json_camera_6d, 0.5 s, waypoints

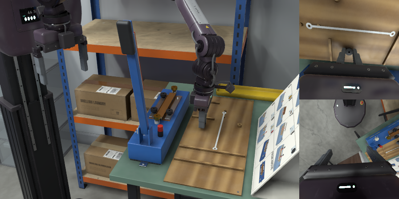R -221 -70 914, 3 89 46, 72 -34 60, 110. L 189 82 1252, 3 88 46, -30 45 -84, 22. Base. Camera 676, -3 -89 -46
{"right": {"position": [-0.221, -0.070, 0.914], "rotation": [-0.692, -0.315, 0.649, 0.721, -0.337, 0.605], "gripper": 0.110}, "left": {"position": [0.189, 0.082, 1.252], "rotation": [0.952, 0.116, -0.283, -0.304, 0.451, -0.839], "gripper": 0.022}, "base": [0.000, 0.000, 0.000]}

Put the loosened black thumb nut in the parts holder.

{"right": {"position": [-0.221, -0.070, 0.913], "rotation": [-0.692, -0.315, 0.650, 0.721, -0.338, 0.604], "gripper": 0.110}, "left": {"position": [0.188, 0.082, 1.252], "rotation": [0.953, 0.114, -0.281, -0.302, 0.451, -0.840], "gripper": 0.034}, "base": [0.000, 0.000, -0.001]}
